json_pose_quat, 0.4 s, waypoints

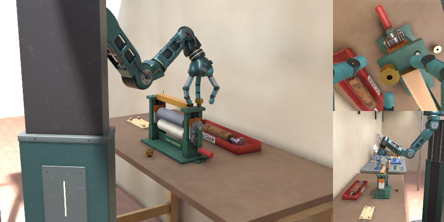R 399 -354 238, 0 0 -100, 39 92 0, 75, tips 0 -46 152, 40 23 153, -39 23 153. Base. Camera -1183 -336 574, 97 7 -24, 7 -100 1
{"arm": {"position": [0.399, -0.354, 0.238], "rotation": [0.002, -0.198, -0.980, 0.002], "gripper": 0.075, "thumb": [0.000, -0.046, 0.152], "index": [0.040, 0.023, 0.153], "middle": [-0.039, 0.023, 0.153]}, "base": [0.000, 0.000, 0.000]}

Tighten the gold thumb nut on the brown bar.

{"arm": {"position": [0.374, -0.358, 0.239], "rotation": [0.002, -0.198, -0.980, 0.001], "gripper": 0.076, "middle": [-0.040, 0.023, 0.153]}}
